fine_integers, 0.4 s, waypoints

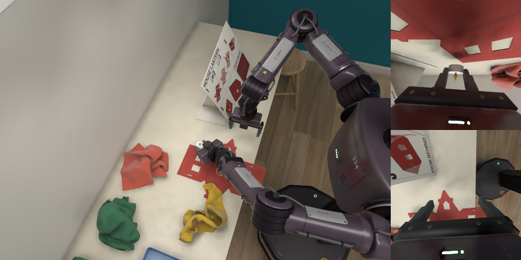R 413 -242 114, 0 0 -100, -96 28 0, 110. L 601 -187 50, 53 -58 -62, 75 67 0, 36. Base. Camera 505 362 1130, 10 -50 -86, -99 -9 -7
41333,-24172,11385,18821,-25137,-42,11000,60139,-18729,5012,9316,20767,-4485,3584,0,0,0

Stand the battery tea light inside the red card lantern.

42568,-23110,11175,18812,-25124,-11,11000,53841,-12773,4477,8995,20825,-4392,2969,7,6,3
